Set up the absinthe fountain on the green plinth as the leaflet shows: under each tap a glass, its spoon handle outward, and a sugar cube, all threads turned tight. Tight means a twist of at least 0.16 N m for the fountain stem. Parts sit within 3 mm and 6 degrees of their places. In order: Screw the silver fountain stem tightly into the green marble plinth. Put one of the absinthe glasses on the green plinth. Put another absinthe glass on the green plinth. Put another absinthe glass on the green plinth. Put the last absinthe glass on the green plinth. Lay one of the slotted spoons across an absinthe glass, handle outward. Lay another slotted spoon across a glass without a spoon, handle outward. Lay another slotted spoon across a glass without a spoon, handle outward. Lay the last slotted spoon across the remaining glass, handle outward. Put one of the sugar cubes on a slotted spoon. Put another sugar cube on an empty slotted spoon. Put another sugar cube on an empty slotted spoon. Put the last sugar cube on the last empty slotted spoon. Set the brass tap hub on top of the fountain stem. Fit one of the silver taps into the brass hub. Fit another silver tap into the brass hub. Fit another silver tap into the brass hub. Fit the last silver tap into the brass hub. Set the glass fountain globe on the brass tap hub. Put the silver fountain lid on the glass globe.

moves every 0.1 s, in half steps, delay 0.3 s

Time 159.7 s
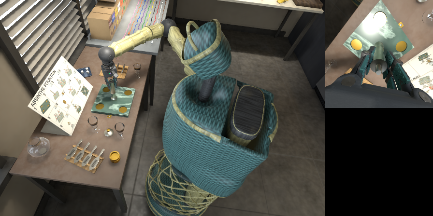C551 R437730475500600501403500477030e523675558

R501498503499534502500
R501498503499534502500
R503498504499538502500
R503498504500562500500e505500503
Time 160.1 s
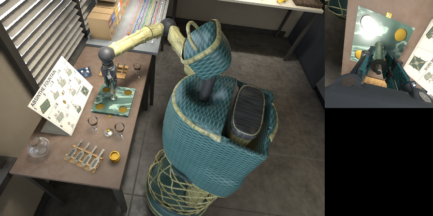C551 R436730475501600501401501514030e523674558

R503498504500588500500
R503498504501600503500e503496499
R502498501501604503500
R504498502499604502500e503496499
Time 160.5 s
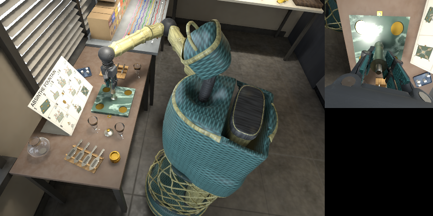C551 R436730475501600500414500551030e523674558

R504498502499604502500
R504498502500602500500e504498502
R504498502500604500500
R504498502500604500500
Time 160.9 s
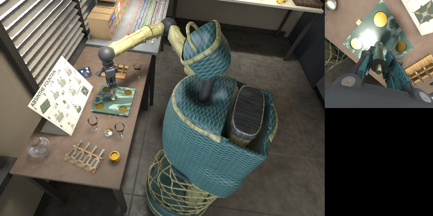C551 R436730475500600500474500597029e523672558

R504498502502604501500e504496502
R503498499502602501500
R503498499500602500500
R503498499500602500500e504496502
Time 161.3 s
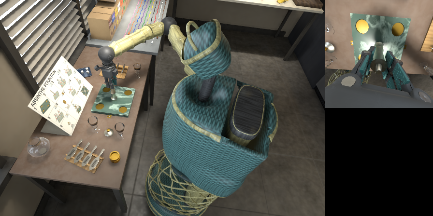C551 R436730475500600500549500587029e523671558

R503498499500602500500
R503498499502604501500
R503498499502598501500e502496501
R503498499500568500500
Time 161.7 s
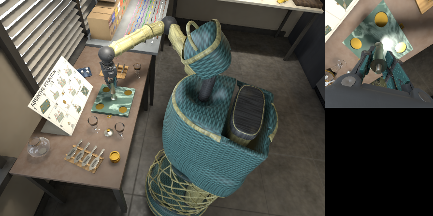C551 R436730476500600500596500528029e524670558

R503498499500536500500
R501498498500520500500
R501498498500516500500
R501498498500516500500
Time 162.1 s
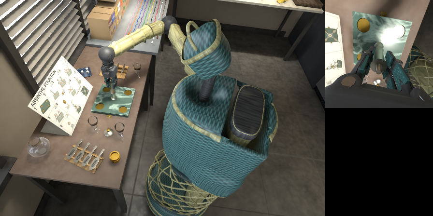C551 R436730476500600501595500469029e523669558

R500498500500516500500
hold
hold
hold
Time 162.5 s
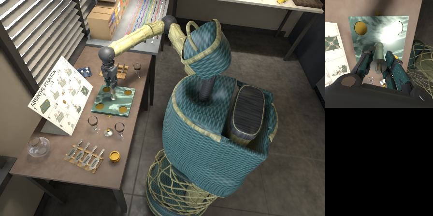C551 R437730476500600501590500457029e523669558

hold
R501498498500500500513
hold
hold
R500500500
